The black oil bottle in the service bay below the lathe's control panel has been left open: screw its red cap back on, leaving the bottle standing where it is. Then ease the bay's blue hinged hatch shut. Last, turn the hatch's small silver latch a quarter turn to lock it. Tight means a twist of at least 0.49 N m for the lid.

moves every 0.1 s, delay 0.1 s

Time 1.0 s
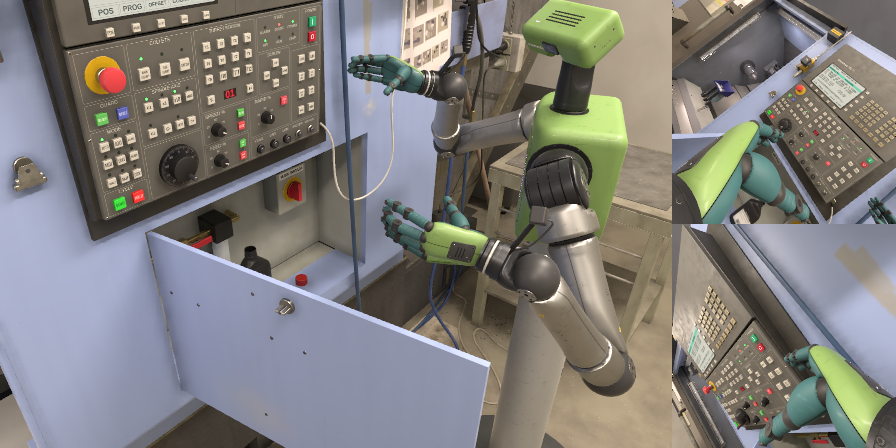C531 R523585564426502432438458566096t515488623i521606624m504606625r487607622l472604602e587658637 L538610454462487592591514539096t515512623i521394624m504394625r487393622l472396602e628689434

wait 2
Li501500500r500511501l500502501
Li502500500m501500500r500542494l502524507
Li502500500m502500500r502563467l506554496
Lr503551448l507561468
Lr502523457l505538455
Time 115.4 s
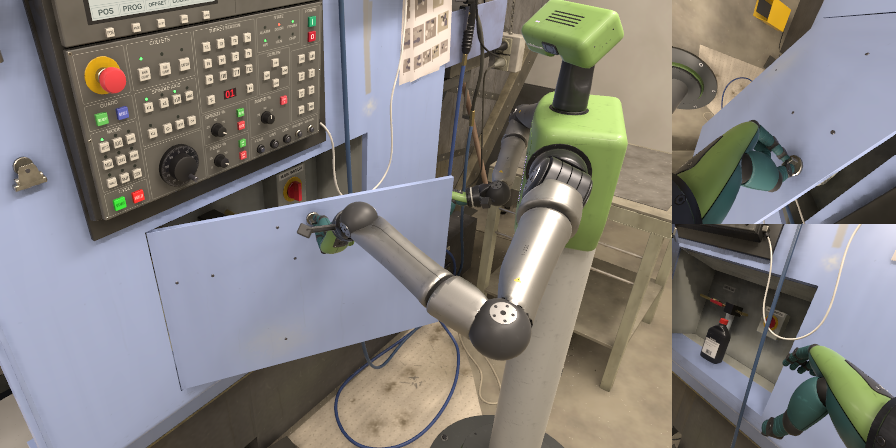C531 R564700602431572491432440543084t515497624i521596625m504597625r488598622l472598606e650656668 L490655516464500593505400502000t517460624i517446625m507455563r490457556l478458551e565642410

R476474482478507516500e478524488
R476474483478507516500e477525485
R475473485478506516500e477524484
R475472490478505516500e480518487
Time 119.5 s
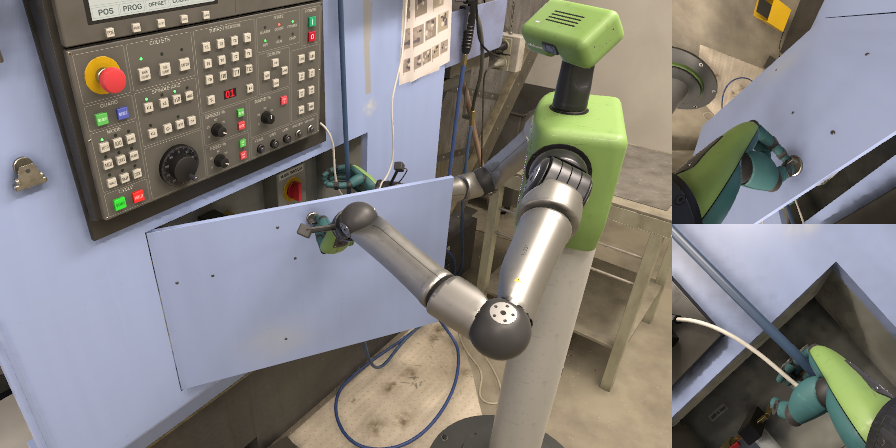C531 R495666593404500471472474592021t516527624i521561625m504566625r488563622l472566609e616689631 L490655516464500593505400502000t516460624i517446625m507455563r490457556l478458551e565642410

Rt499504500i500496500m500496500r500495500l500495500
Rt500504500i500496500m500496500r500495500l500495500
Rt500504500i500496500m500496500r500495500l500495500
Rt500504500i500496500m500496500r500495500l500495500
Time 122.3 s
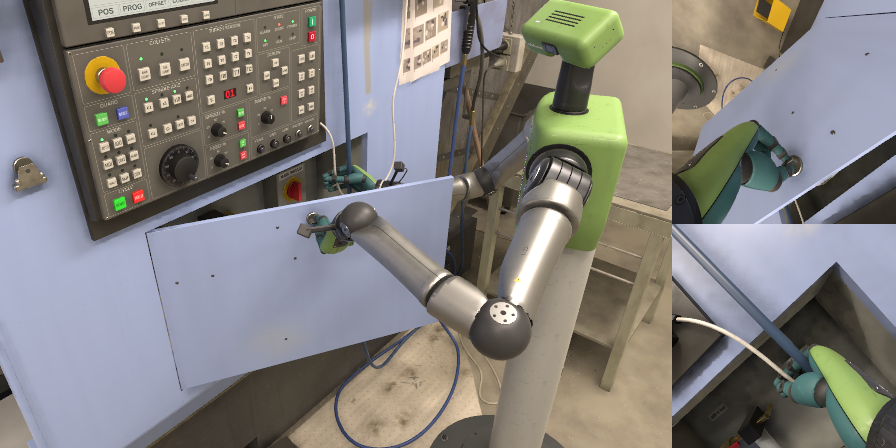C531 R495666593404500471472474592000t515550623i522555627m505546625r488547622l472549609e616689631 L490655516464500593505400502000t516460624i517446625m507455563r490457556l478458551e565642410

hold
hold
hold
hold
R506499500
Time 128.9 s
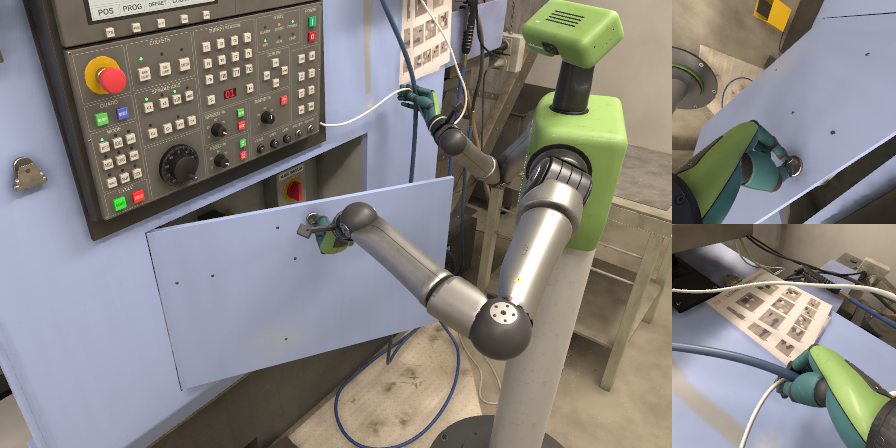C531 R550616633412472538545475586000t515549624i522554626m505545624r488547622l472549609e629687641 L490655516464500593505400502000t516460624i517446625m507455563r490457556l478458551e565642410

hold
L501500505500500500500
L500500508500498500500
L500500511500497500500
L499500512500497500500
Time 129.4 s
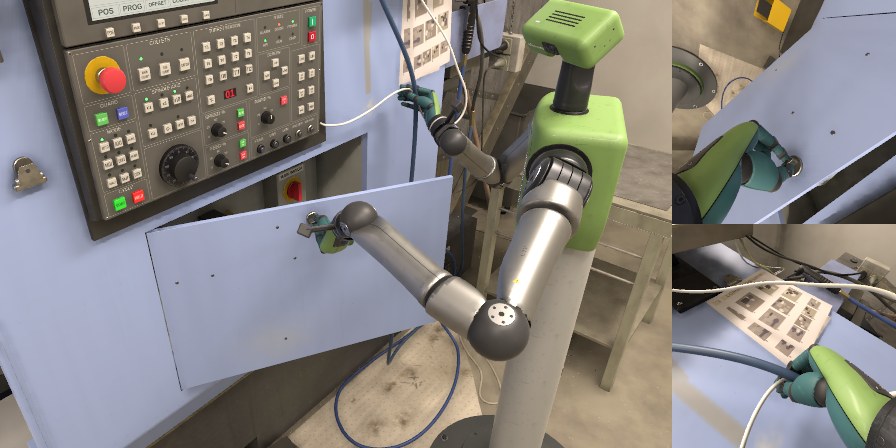C531 R550616633412472538545475586000t515549624i522554626m505545624r488547622l472549609e629687641 L489655517462500592505400502000t516460624i517446625m507455563r490457556l478458551e564644412

L498501513500497500500
L498500514500497500500
L497500516500496500500
L496500518500495500500
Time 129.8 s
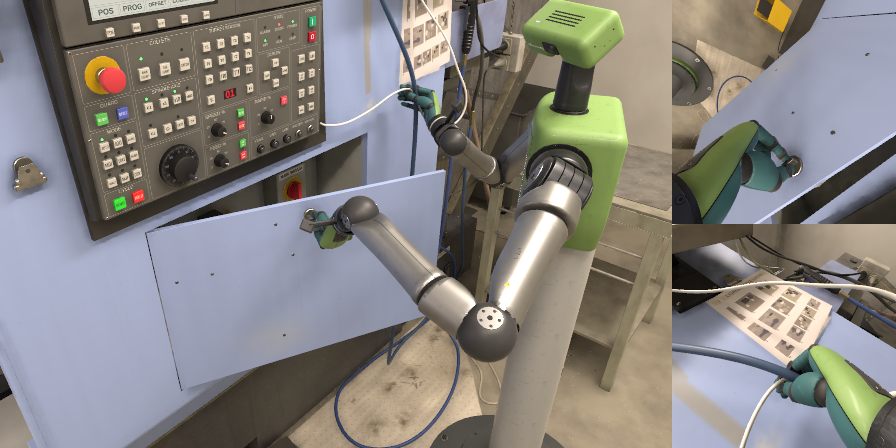C531 R550616633412472538545475586000t515549624i522554626m505545624r488547622l472549609e629687641 L488655522457500590504400502000t516461624i517446625m507455563r490457556l478458551e560649416

L495500519500494500500
L494500519500495501500
L494500519500495501500
L493500519500494500500
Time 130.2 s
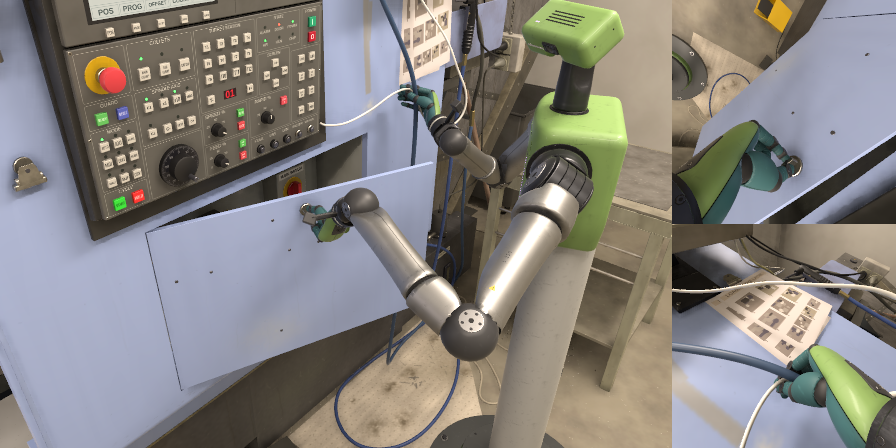C531 R550616633412472538545475586000t515549624i522554626m505545624r488547622l472549609e629687641 L485655529450500587505400503000t516461624i517446625m507455563r490457556l478458551e555655424

L493500518500494500500
L492500518500494500500
L492500518500494500500
L491500518500494500500
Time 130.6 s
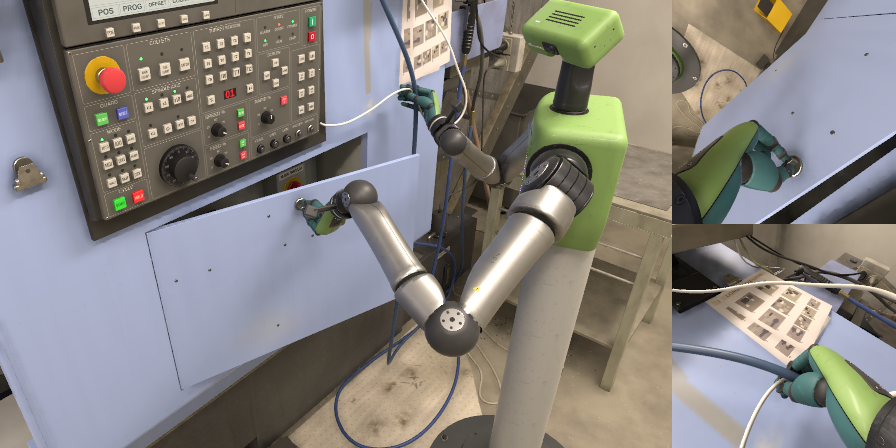C531 R550616633412472538545475586000t515549624i522554626m505545624r488547622l472549609e629687641 L481655535443500582504400503000t516460624i517446625m507455563r490457556l478458551e550660432

L490500518500495500500
L490500517500495500500
L490500517500494500500
L490500516500494500500
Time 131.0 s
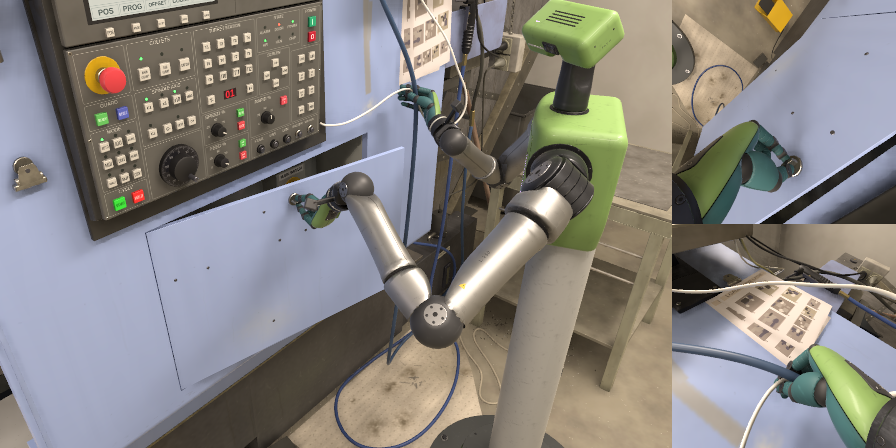C531 R550616633412472538545475586000t515549624i522554626m505545624r488547622l472549609e629687641 L477655542437500578504400504000t516461624i517446625m507455563r490457556l478458551e545663441

L490500515500495501500
L491500513500495501500
L492500511500496500500
L493500509500497500500
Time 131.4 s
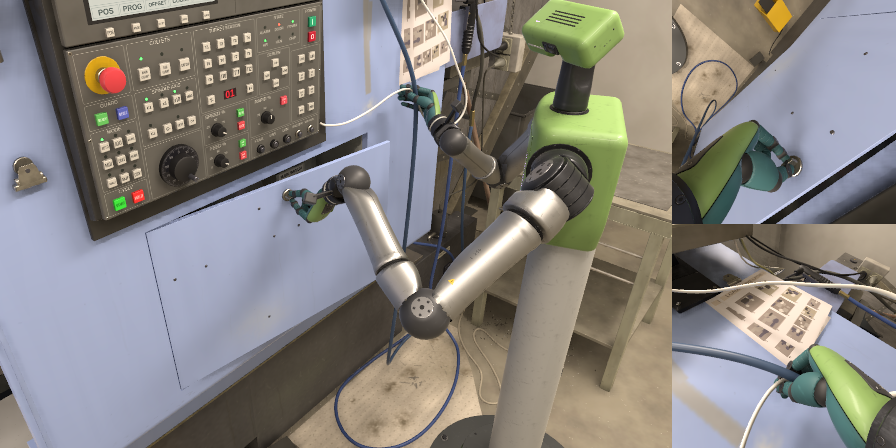C531 R550616633412472538545475586000t515549624i522554626m505545624r488547622l472549609e629687641 L473655547431500573504400504000t516460624i517446625m507455563r490457556l478458551e542665449

L494500507500497500500
L496500506500497500500
L496500505
L496500505500498500500
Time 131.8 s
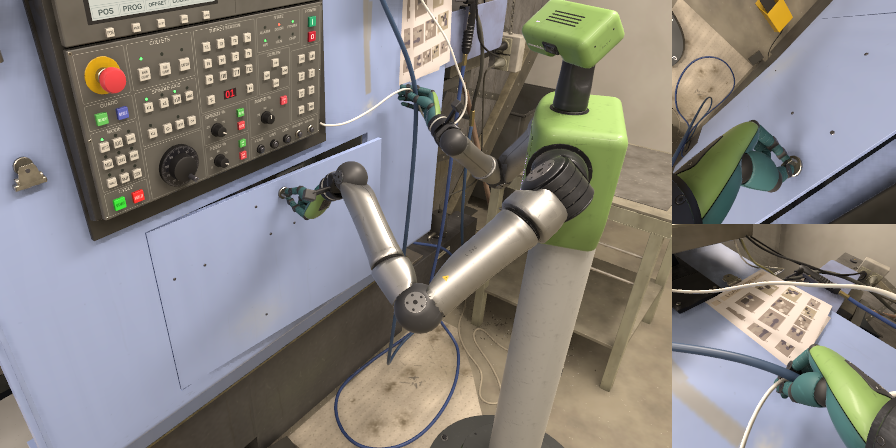C531 R550616633412472538545475586000t515549624i522554626m505545624r488547622l472549609e629687641 L471655550428500570503400504000t516460624i517446625m507455563r490457556l478458551e540666452

L496500505
L496500504500499500500
L497500503
hold
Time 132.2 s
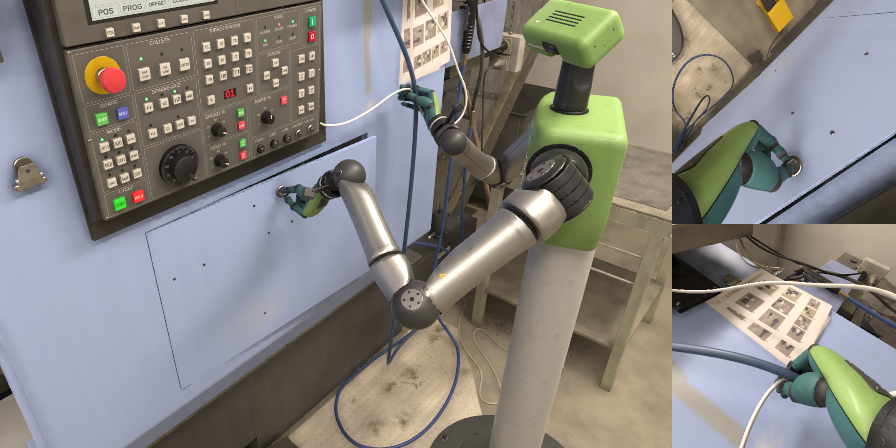C531 R550616633412472538545475586000t515549624i522554626m505545624r488547622l472549609e629687641 L469655552427500569503400504000t516460624i517446625m507455563r490457556l478458551e539666455

hold
hold
L499500501500499501500
L498500502
L497500503500499500500
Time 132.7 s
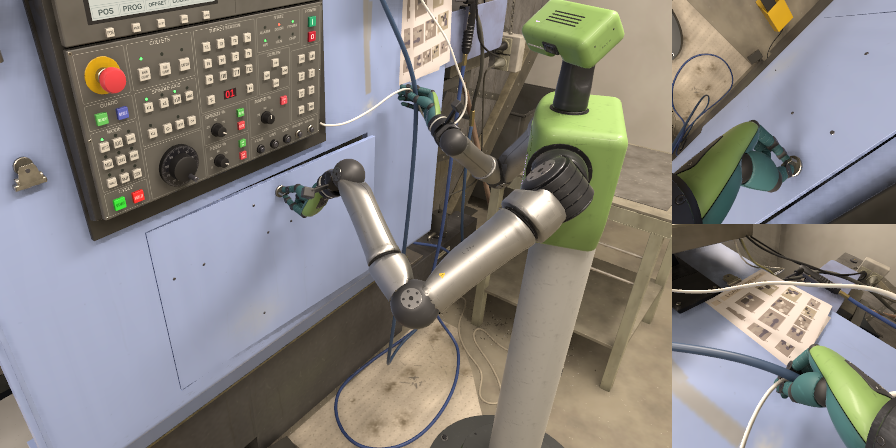C531 R550616633412472538545475586000t515549624i522554626m505545624r488547622l472549609e629687641 L469655552427500568504400504000t515460624i517446625m507455563r490457556l478458551e539666455

L496500504500498500500
L496500504
L496500503500499500500
L497500503500499500500
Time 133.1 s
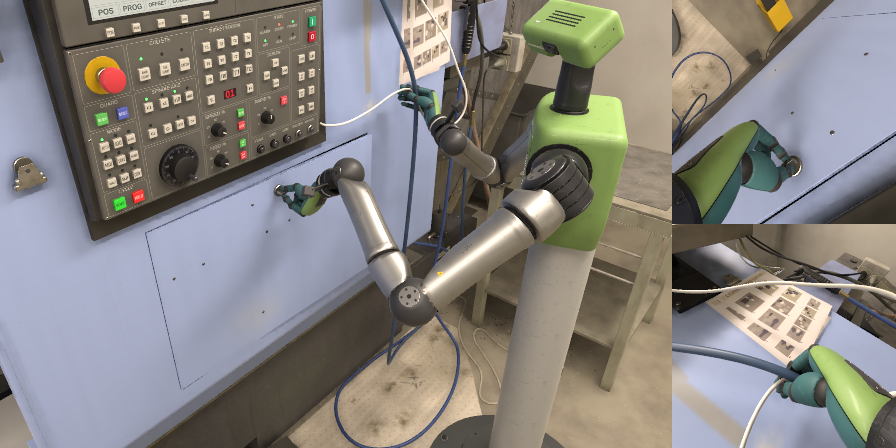C531 R550616633412472538545475586000t515549624i522554626m505545624r488547622l472549609e629687641 L468655553425500567504400504000t515460624i517446625m507455563r490457556l478458551e538666457

L497500503
L497500502500499500500
L497500502
L498500502500499500500
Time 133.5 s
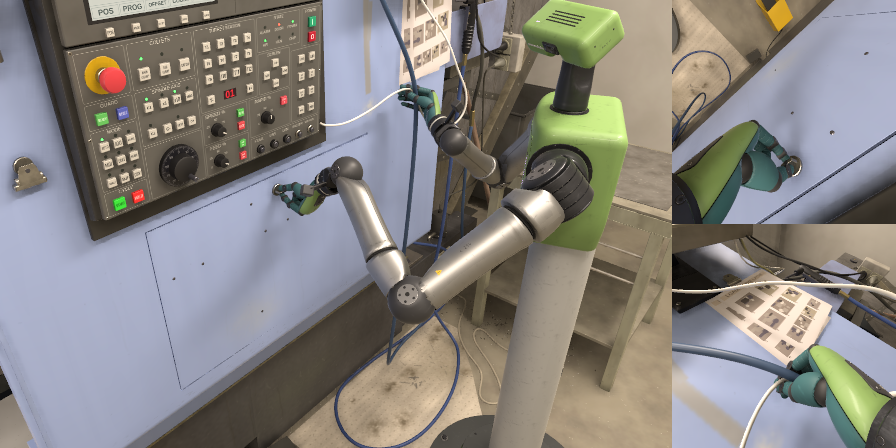C531 R550616633412472538545475586000t515549624i522554626m505545624r488547622l472549609e629687641 L467655554425500566503400504000t515460624i517446625m507455563r490457556l478458551e538666459

L498500502
L498500501
hold
hold
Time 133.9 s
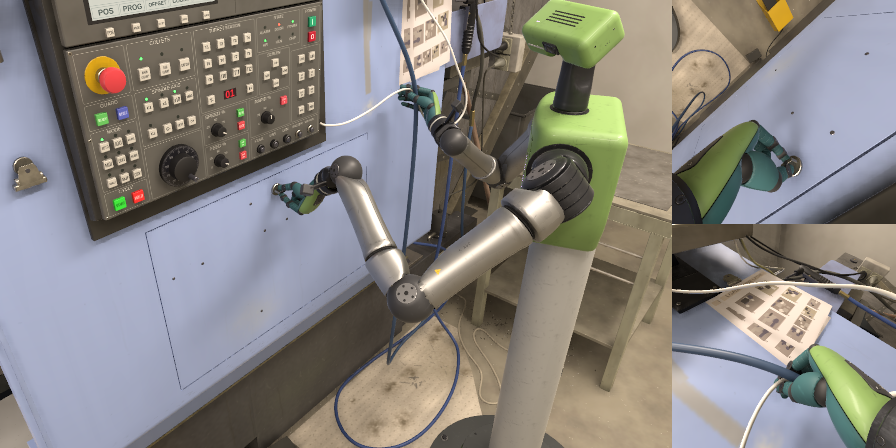C531 R550616633412472538545475586000t515549624i522554626m505545624r488547622l472549609e629687641 L467655555424500565503400504000t515460624i517446625m507455563r490457556l478458551e538666460

L499500500506500495500
L499500500513500489500
L499500500516500486500
L499500500517501486500t506465481
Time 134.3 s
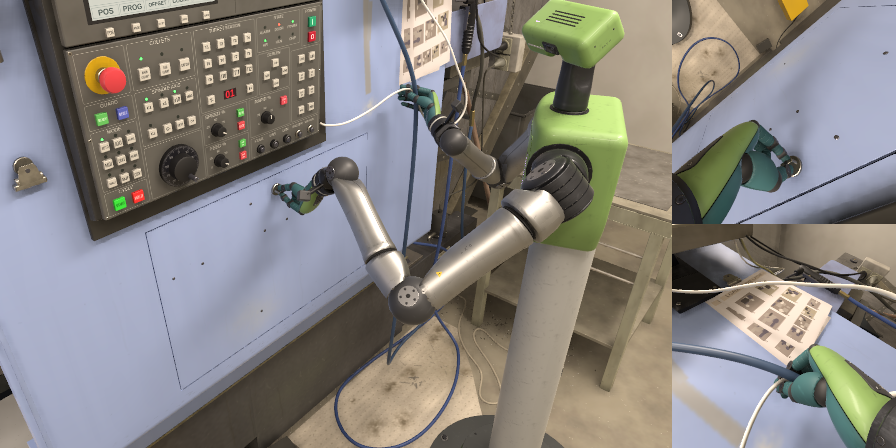C531 R550616633412472538545475586000t515549624i522554626m505545624r488547622l472549609e629687641 L466655554424500565490401488000t514460624i517446625m507455563r490457556l478458551e539668459

L499500501516501486500
L500500501516500486500
L500500501516500486500
L500500501517500486500
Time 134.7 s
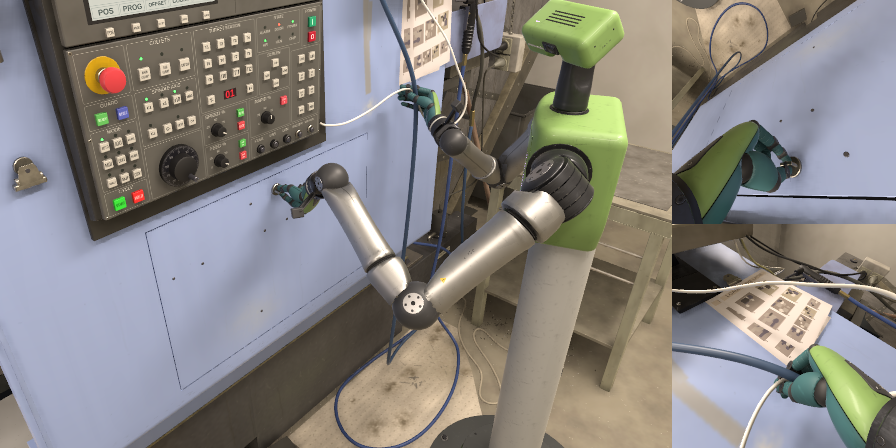C531 R550616633412472538545475586000t515549624i522554626m505545624r488547622l472549609e629687641 L466655554424500565470411466000t511460623i517447624m507455563r490457556l478458551e541671459

L500500501517500486500t510466481i507534478
L500499501516500486500
L501499501516500487500t513466482i507533479
L501499501517500486500
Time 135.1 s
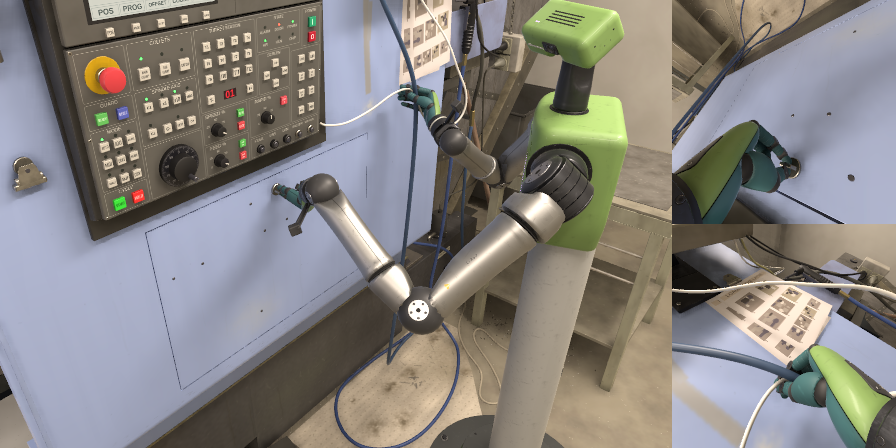C531 R550616633412472538545475586000t515549624i522554626m505545624r488547622l472549609e629687641 L466655554424500565453430446000t509460623i517448624m507455563r490457556l478458551e544675460

L501498501517500486500t515465481
L500498501516500487500
L500498501516500487500
L500498501516500487500t517465481
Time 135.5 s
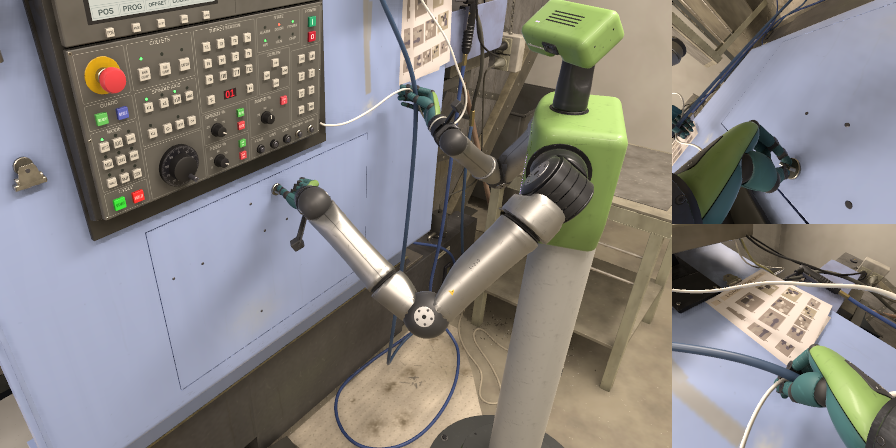C531 R550616633412472538545475586000t515549624i522554626m505545624r488547622l472549609e629687641 L466656554424500565441456432000t508460623i518449624m507455563r490457556l478458551e547679463

L500498501517500486500
L500498501517500486500
L500498501516500487500t519465481i507531480e510513514
L500498501517500486500
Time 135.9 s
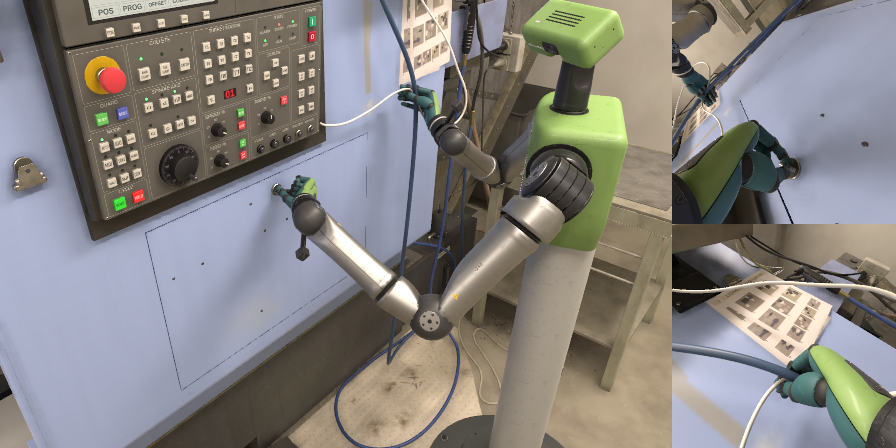C531 R550616633412472538545475586000t515549624i522554626m505545624r488547622l472549609e629687641 L466655554425500566435486425000t508460623i518449624m507455563r490457556l478458551e551684467

L500498501517500486500
L500498501516499487500
L500498501516499487500t520464480
L500499501516500487500
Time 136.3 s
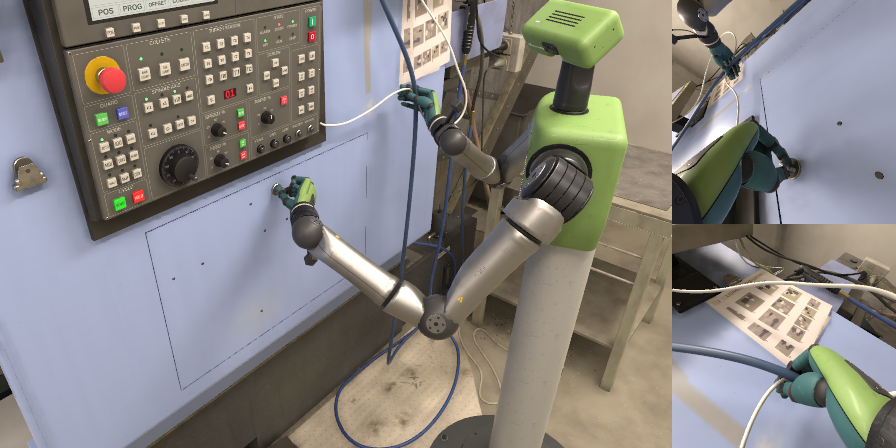C531 R550616633412472538545475586000t515549624i522554626m505545624r488547622l472549609e629687641 L466655554424500565436518426000t509460623i517449624m507455563r490457556l478458551e556689472

L500499501516500486500
L500499501515500487500
L500499501510500492500t521464479i507530481
hold
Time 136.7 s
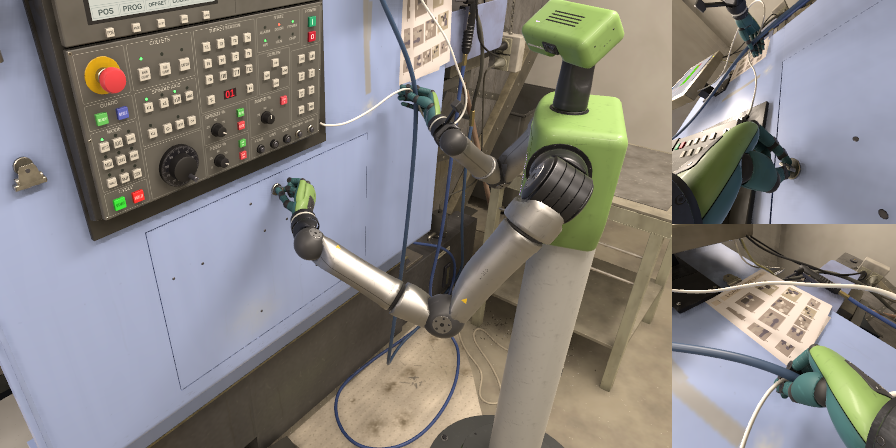C531 R550616633412472538545475586000t515549624i522554626m505545624r488547622l472549609e629687641 L466655554425500566441544432000t509460623i517449624m507455563r490457556l478458551e559692477

hold
hold
L500499501506499495500
L500499501513499489500
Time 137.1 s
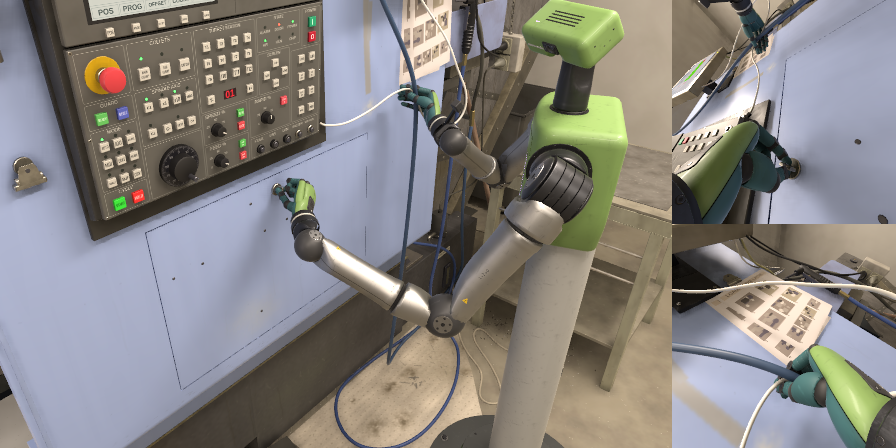C531 R550616633412472538545475586000t515549624i522554626m505545624r488547622l472549609e629687641 L466655554424500566443548434000t509460623i517449624m507455563r490457556l478458551e560693478

L500499501516500486500e510507511
L500499501516500486500t521463479i507529482e508505502
L500500501516500486500e508505500
L500500501516500487500e508505502
